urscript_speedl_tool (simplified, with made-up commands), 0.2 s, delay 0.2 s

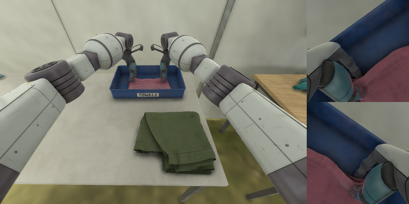R 72 510 717, 0 85 -53, 1 53 85, 6, tips 23 45 152, 30 72 154, 6 72 154. L -144 511 716, 0 85 -53, 0 -53 -85, 15, tips 21 -40 153, 30 -76 155, 6 -76 154. Base. Head 0 46. Camera 544, 0 72 70, 100 0 0

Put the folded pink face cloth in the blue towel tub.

right: speedl(in_tool([0.001, 0.008, -0.008, -0.20, -0.01, 0.00]), a=5)
right: rq_move(208)
right: set_thumb([-0.010, -0.018, 0.004])
right: set_index([0.001, 0.008, 0.005])
right: set_middle([0.000, 0.017, 0.005])
left: speedl(in_tool([0.003, -0.007, -0.009, 0.19, 0.03, 0.02]), a=5)
left: rq_move(205)
left: set_thumb([0.000, 0.012, 0.000])
left: set_index([0.000, -0.008, 0.000])
left: set_middle([0.000, -0.008, 0.000])
set_base([0.000, 0.000, 0.00])
set_head([0.00, 0.00])
